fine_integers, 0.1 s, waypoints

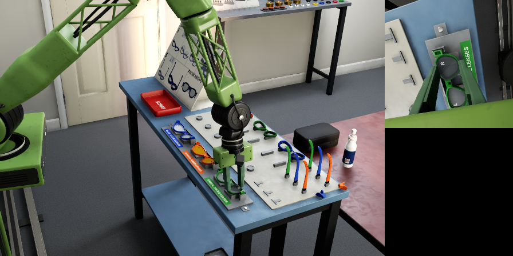R 748 -263 883, 4 -18 -98, -98 -18 0, 36. Base. Camera 342 -1297 1705, 22 85 -49, 97 -25 1
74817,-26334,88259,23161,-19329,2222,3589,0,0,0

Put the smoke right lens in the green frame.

74991,-26274,87875,23191,-19349,2157,2988,8,-6,10
